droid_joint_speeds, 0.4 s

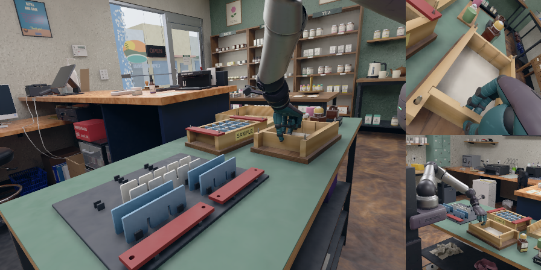R joints -49 76 -64 112 46 36 67, 444 -126 64, 2 -3 -100, -15 -99 2, 9, tips 14 34 124, 24 57 126, 6 58 125, -9 41 58, -21 38 56. Torso joints 758. Base. Camera 178 621 291, 62 -74 -26, -78 -63 -8

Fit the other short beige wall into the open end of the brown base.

[0.00, 0.00, 0.00, 0.00, 0.00, 0.00, 0.00, 0.74, 0.000, -0.021, 0.001, 0.000, 0.027, 0.001, 0.000, 0.021, 0.001, 0.000, 0.000, 0.008, -0.001, 0.001, 0.004, 0.000, 0.000, 0.000, 0.000]
